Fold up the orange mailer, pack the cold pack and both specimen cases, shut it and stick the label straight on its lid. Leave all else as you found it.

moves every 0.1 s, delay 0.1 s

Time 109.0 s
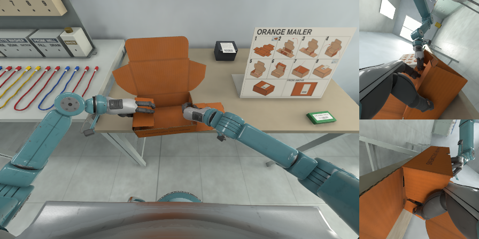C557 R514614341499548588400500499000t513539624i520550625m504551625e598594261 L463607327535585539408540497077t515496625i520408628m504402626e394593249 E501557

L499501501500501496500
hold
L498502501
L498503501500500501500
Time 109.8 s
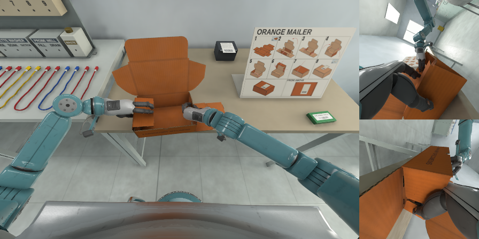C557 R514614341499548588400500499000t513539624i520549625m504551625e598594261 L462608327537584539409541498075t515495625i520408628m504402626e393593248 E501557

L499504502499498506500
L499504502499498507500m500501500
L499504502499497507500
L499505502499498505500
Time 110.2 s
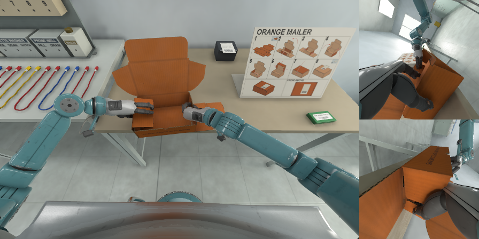C557 R514614341499548588400500499000t513539624i520549625m504551625e598594262 L461609327529587539406533495076t515494625i521405627m504402626e392591249 E501557

L499504502500499503500i500500499
hold
hold
R500501501500500500500 L500501501500500500500
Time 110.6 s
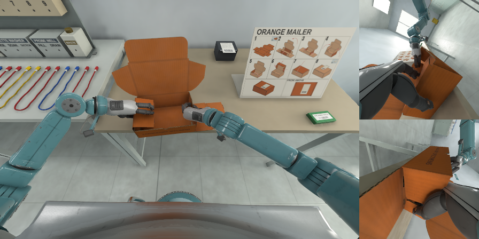C557 R514614341499548588400500499000t513539624i520549625m504551625e598594262 L461609327526588539405531494076t515494625i521404627m504402626e392591250 E501557

hold
hold
hold
hold
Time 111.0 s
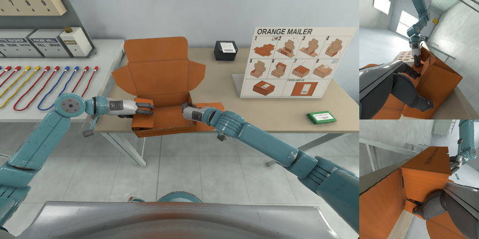C557 R513614340499550587400500499000t513539624i520550625m504551625e598593262 L461609327526588540405531494075t515494625i520406628m504402626e392591249 E501557

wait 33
Rt507539478i498476486
hold
hold
hold
hold
hold
hold
hold
hold
hold
hold
hold
L501499501500501498500
L502496501500502495500
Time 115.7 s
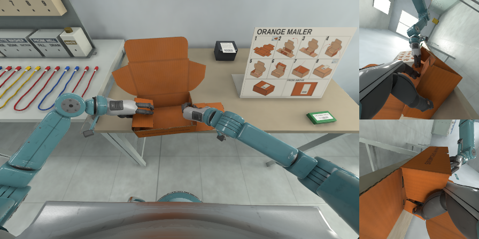C557 R513614340499550587400500499000t513539624i521549625m504551625e598593262 L461609327527588539405531494075t515494625i520406628m504402626e392591249 E501557

L502495500500503492500i501498499
L502495499501504490500i501497499
L502496499501503492500t500499500
L502497500500501496500
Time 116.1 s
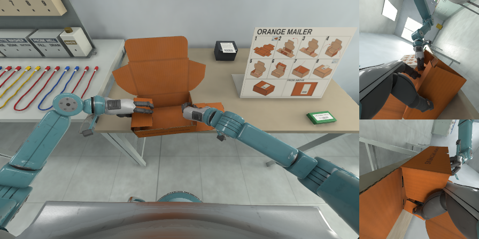C557 R513614341499549587400499499000t513539624i521549625m504551625e598593262 L462607326539584539409542499075t515496625i521408628m504402626e393593248 E501557

hold
hold
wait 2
L501500500
L501500499
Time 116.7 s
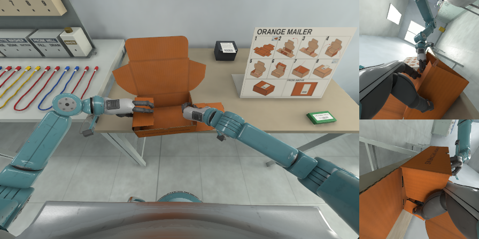C557 R513614341499549587400499499000t513539624i521549625m504551625e598593262 L462606326540583538410544499076t515496625i521409628m504402626e393593248 E501557

hold
hold
hold
Li501491498m500515500
Li501508501m499518500
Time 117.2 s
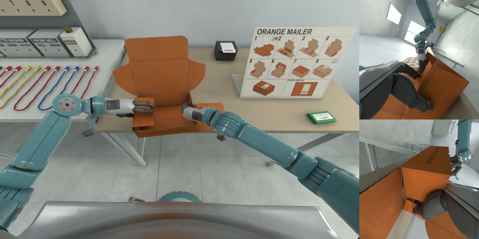C557 R513614341499549587400499499000t513539624i521549625m504551625e598594262 L462606326540583538410544499076t515496625i521408628m504403626e393593248 E501557

Li501512502m499517501
Li501516502m500515500
Li501510500m501515499
Li501506500m501512499
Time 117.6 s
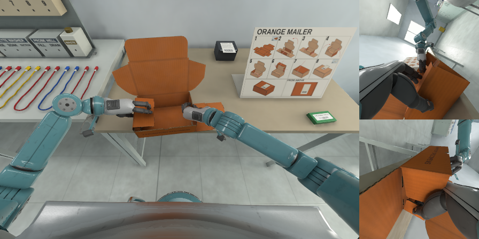C557 R513614341499549587400499499000t513539624i521549625m504551625e598594262 L462606326540583538410544499058t515496625i522419629m504426626e393593248 E501557

Li501500500
Li500499500
Lm499503499
hold
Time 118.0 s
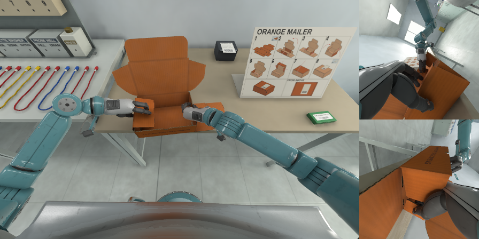C557 R513614341499549587400499499000t513539624i521549625m504551625e598594262 L462606326540583538410544499053t515496625i523422629m504435626e393593248 E501557

hold
Li499499499m501508499
Li499513498m501510499
Li499515498m501507500
Lt500497500i499515497m500502501
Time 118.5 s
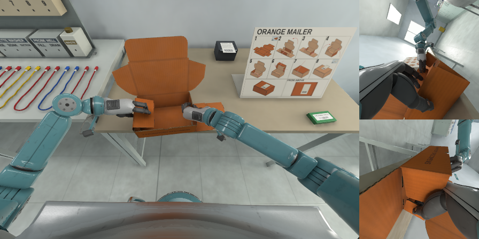C557 R513614341499549587400499499000t513539624i521549625m504551625e598594262 L462606326540583538410544499046t515496625i522429628m504441625e393593248 E501557

Lt500496500m500500501
Lt500497500i499505498m500499500
Li500506497m500503498
hold
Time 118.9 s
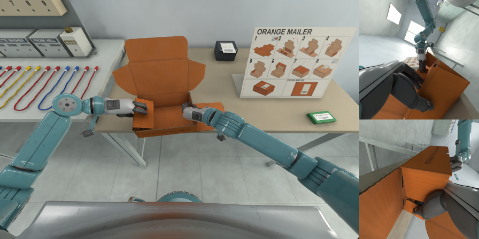C557 R513614341499549587400499499000t513539624i521549625m504551625e598594262 L462606326540583538410544499041t515496625i521439626m504442626e393593248 E501557

hold
hold
hold
L503501501501500505500
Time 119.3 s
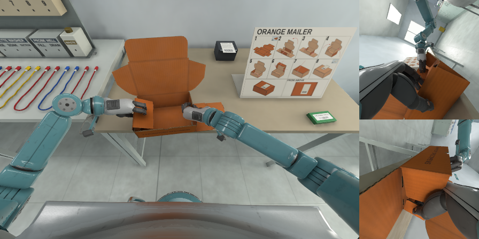C557 R513614341499549587400499499000t513539624i521549625m504551625e598594262 L462606326540583538410544499038t515497625i521442624m504445624e393593248 E501557

L505503501502498511500
L506505502501496514500
L505506503501495515500
L504507503501495514500i500497502
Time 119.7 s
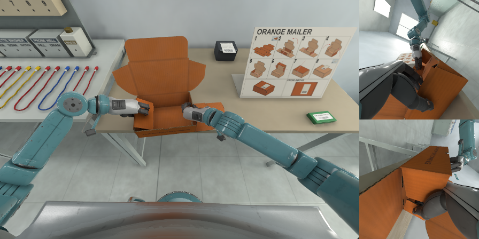C557 R513614341499549587400499499000t513539624i521549625m504551625e598593262 L464608327522588541404527495037t515496625i521443623m504445624e393591252 E501557

L504508503501495512500i499498502
L503508503501495510500i499500502
L502507502501496508500i499500501
L501504501501498505500
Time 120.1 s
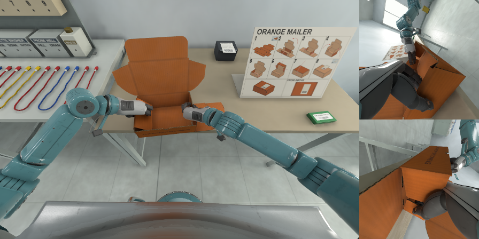C557 R513614341499549587400499499000t513539624i521549625m504551625e598594262 L464611328505590544401511488038t515495625i520440626m504445624e395591255 E501557

Li501500500
L500502501
hold
Rt507537480i498478487m501488493
R501502501499500499500t506530485i498482490m501490495
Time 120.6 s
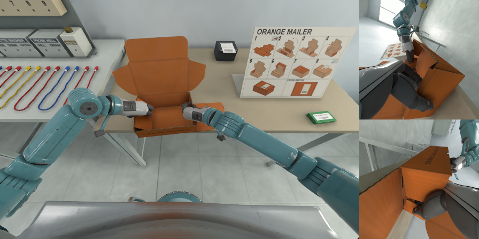C557 R513614341499549587400499499000t513539624i521549625m504551625e598594262 L464611328503590544401510488038t515496625i521440626m504445624e395591255 E501557

R501501501497500499500t505524489i499486493m501492496
R501502500496500499500t505521492i499489495m502494497
R501503499495500499500t504518494i500491496m500495498
R501503498495500499500t505516495i502492497
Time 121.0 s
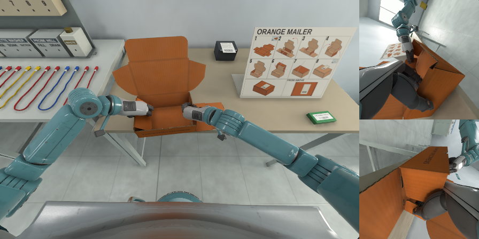C557 R513614340499553585400500499000t512538624i519550624m504551625e599592264 L464611328503590544401510488038t515496625i521440626m504445624e395591255 E501557

R500504497495500500500t505515495i501493497m500496498 Li500501498
R500505497t505514495 Li500499498
Rt504513495
Rt504513496i499494497m501497499 Li499500499
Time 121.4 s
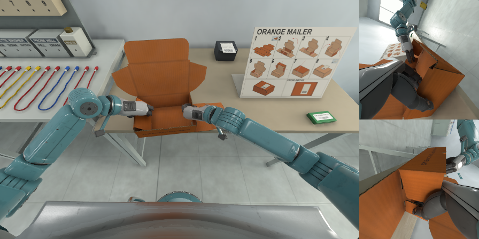C557 R514615339499557582400500499000t512537624i521550625m504551625e599591264 L464611328503590544401510488038t515496625i521440625m504445624e395592255 E501557

Rt504512496 Li500501501
Rm500497499 Lt500500499i500499501m500498501
L501502502500500502500i500502501
Ri500494498 L501503504501499503500
L500503504502499504500t501482500i500509497m500505498
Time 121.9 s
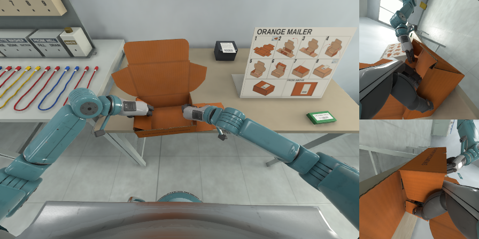C557 R514615339499557582400500499000t512537624i521550624m504552625e599591264 L465612329502590545401508488040t515497624i521440626m504443625e396592256 E501557

L499503503t502465496i499518492m500510495
L498503502501500503500t503453490i499524487m501513493
L498504502502499503500t503458490i499522489
L498505502502499503500t503456487i499526488m501517493
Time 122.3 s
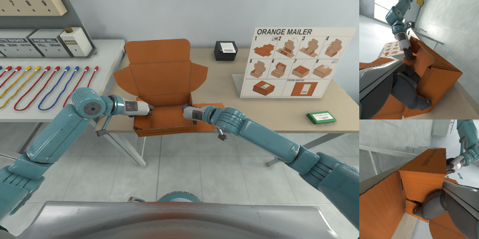C557 R514615339499557582400500499000t513538624i521551625m504552625e599591265 L464613330497588547401504487029t516489625i520445623m505446624e396592256 E501557

L497506502501500503500
L495507503501500503500
L494508503501500503500t502456487
L493509503501500503500
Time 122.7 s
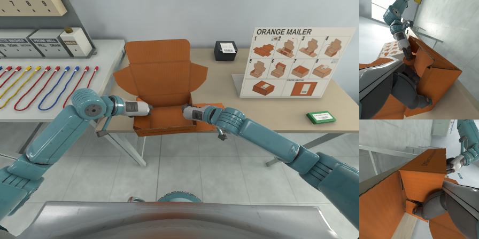C557 R514615340499557582400500499000t513538624i521551625m504552625e599591265 L463612331496587550401503487026t516488625i520446625m503449625e395592256 E501557

L492510503501499503500
L492510503501499503500
L492511503
L491512504500499504500
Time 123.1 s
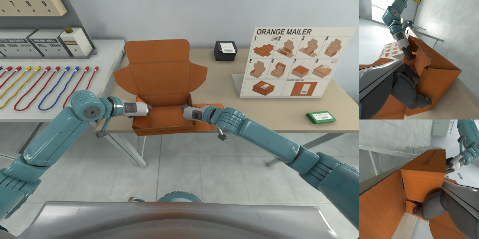C557 R513615340499557582400500499000t513538624i521551625m504552625e599591265 L462612331496585553401503488026t516488625i520446625m502449625e394591255 E501557

L491513504501499504500
L491513503
L490514504500499504500
L490515504500500504500
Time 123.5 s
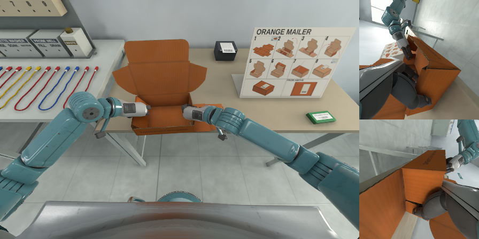C557 R513615340499557582400500499000t512538624i521550625m504552625e599591265 L461613332496584555401503489025t515487624i520446625m502449625e393591254 E501557

R500502501 L489516504501499504500
Rt505511497 L490516504500499504500
L489517505500499504500
L487517505
